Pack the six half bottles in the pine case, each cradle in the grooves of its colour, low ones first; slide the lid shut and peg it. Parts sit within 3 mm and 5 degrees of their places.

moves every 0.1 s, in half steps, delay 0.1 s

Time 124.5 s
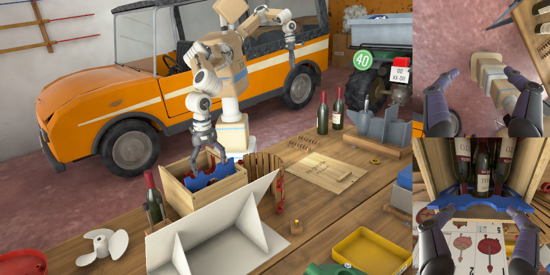C525 R487635469502600496585500552096t500444646i500556647e488549527 L626613716501598479489479403086t500552646i500449647e592533773

R499564503
R499558503
R499544503
R498526504
R498510504
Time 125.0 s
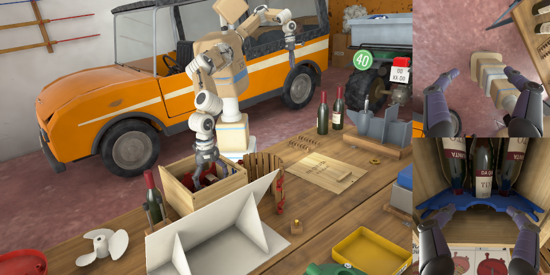C525 R487652469502600496585500552096t500444646i500556647e489559526 L626613716501598479489479403086t500552646i500449647e592533773

hold
R499498503
hold
Rt500514500i500478500
Rt500505501i500492501
Rt500499500i500501500
Rt500497500i500503500
Rt500496500i500505500
Rt500494500i500507500
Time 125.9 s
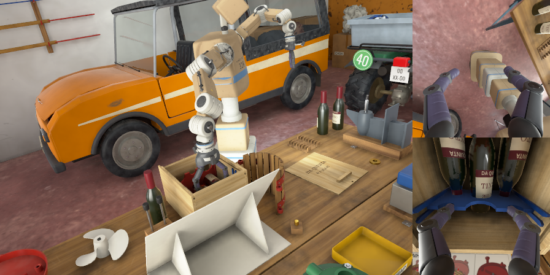C525 R487653469502600496585500552101t500440646i500558647e489560525 L626613716501598479489479403086t500552646i500449647e592533773

Ri500505500
Rt500498500
Rt500501500
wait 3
R499478503500498500500
R497460502
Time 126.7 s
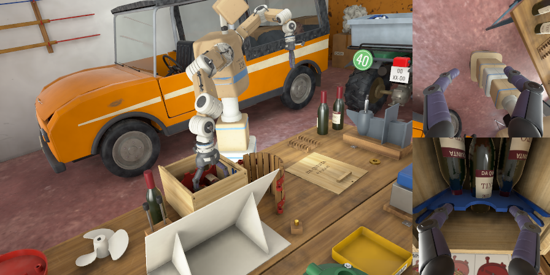C525 R487653469502600496585500552110t500437646i500563647e489560525 L626613716502598479489479403086t500552646i500449647e592533773

R497444502
R500434504t500506500i500494500
R512414509503502501500t500506501i500498501
R532404514506504499500t500507501i500489502
R565422524511508498500t500507500i500496500
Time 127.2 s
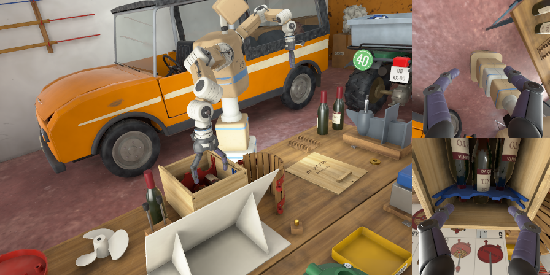C525 R488637469502600496585500552103t500441646i500560647e488551527 L626613716502598479489479403086t500552646i500449647e592533773

R594444537516512495500t500503500i500499500
R603472548519512493500t500503500i500492500
R607488555519514493500t500498499i500498499
R606498560520514490500t500501499
R602504565519514489500t500499499i500501499
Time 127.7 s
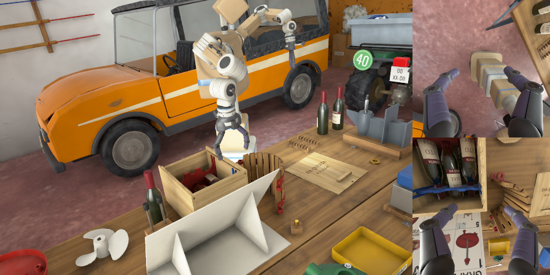C525 R512625479505599509590492543089t500446647i500552648e498541527 L626613716501598479489480403086t500552646i500449647e592533773

R600510570519516489500t500508501i500489500e508504498
R594514572519516489500t500502500i500498500
R594516575521516488500t500507500i500490500
R593518577521518488500t500498500i500504500
R588520580520518486500t500498500e489534493
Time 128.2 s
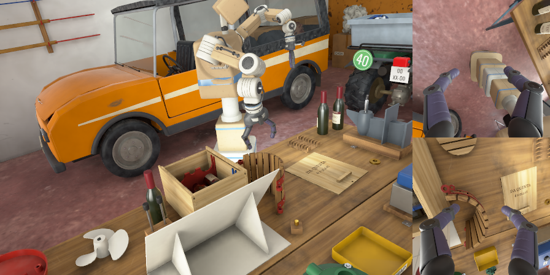C525 R539628498516596525594478527080t500450646i500547647e500544526 L626613716502598479489479403086t500552646i500449647e592533773

R586520581520520486500
R584520585520520486500
R583522588521520485500
R582524591521522485500
R577524594521524485500
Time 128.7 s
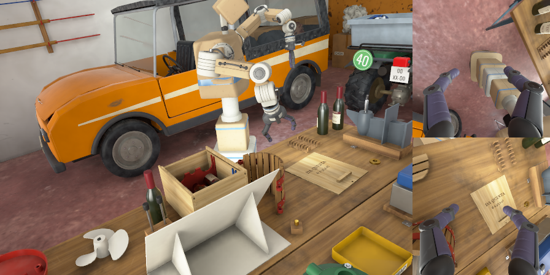C525 R563634520531587537593464505086t500449646i500551647e497556524 L626613716502598479489479403086t500552646i500449647e592533773

R574524596522526482500
R570524598524528481500
R567524597525530483500
R567524600526532482500
R562524600526534482500
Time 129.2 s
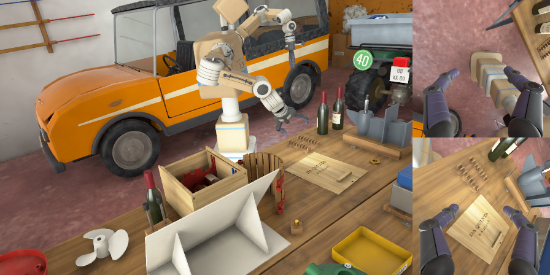C525 R584641546552573544585454475086t500448646i500551647e497563524 L626613716502598479489479403086t500552646i500449647e592533773

R561526606528538481500
R556526609530542480500
R552526606530544480500
R550526607533548480500
R547526609534550479500
